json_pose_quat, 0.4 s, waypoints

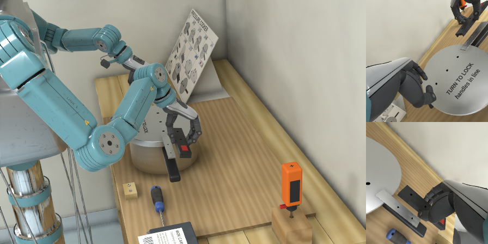R 441 -136 191, -17 3 -98, 97 -14 -17, 26, tips 15 27 124, 20 68 125, 4 68 125. L 423 149 216, 0 0 -100, -93 37 0, 9, tips 17 -30 106, 18 -64 108, 6 -43 74. Base. Camera 34 -1503 994, 26 85 -46, 94 -33 -7
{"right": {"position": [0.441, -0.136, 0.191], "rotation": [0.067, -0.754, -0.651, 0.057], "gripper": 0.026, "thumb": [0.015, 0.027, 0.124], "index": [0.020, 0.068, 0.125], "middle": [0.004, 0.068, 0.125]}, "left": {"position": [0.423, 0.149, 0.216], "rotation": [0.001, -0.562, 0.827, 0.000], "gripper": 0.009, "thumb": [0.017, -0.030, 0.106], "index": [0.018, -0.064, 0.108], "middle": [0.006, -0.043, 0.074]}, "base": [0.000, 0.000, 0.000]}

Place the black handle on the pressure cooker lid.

{"right": {"position": [0.417, -0.133, 0.176], "rotation": [0.070, -0.757, -0.648, 0.049], "gripper": 0.012, "thumb": [0.018, 0.053, 0.115], "index": [0.020, 0.050, 0.120], "middle": [0.004, 0.061, 0.123]}, "left": {"thumb": [0.017, -0.029, 0.106], "index": [0.017, -0.064, 0.108]}}
